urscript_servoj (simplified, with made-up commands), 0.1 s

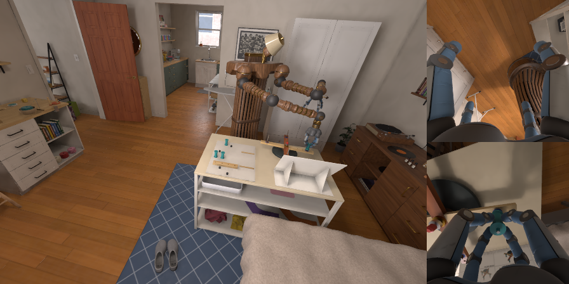R joints -1 85 -100 58 91 -78 63, 753 138 946, 3 1 -100, 100 -6 3, 30, tips 0 -24 178, 24 0 178, 0 26 178, -26 0 178. L joints 6 86 86 126 -90 -95 30, 251 665 1079, 0 0 -100, 95 -31 0, 195, tips 0 110 179, 110 0 179, 0 -110 179, -110 0 179. Torso joints 367. Base. Camera 1699 -1247 1790, -78 34 -53, 37 93 6
right: servoj([-0.0195, 1.4750, -1.7513, 1.0054, 1.5806, -1.3554, 1.0927])
right: rq_move(215)
right: set_thumb([0.000, -0.024, 0.178])
right: set_index([0.024, 0.000, 0.178])
right: set_middle([0.000, 0.026, 0.178])
right: set_ring([-0.026, 0.000, 0.178])
left: servoj([0.1053, 1.5006, 1.5051, 2.2029, -1.5644, -1.6516, 0.5215])
left: rq_move(0)
left: set_thumb([0.000, 0.110, 0.179])
left: set_index([0.110, 0.000, 0.179])
left: set_middle([0.000, -0.110, 0.179])
left: set_ring([-0.110, 0.000, 0.179])
set_torso([0.367])
set_base([0.000, 0.000, 0.0000])

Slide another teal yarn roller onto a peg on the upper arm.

right: rq_move(192)
right: set_thumb([0.000, -0.034, 0.179])
right: set_index([0.034, 0.000, 0.179])
right: set_middle([0.000, 0.035, 0.179])
right: set_ring([-0.034, 0.000, 0.179])
set_base([0.000, 0.000, -0.0001])
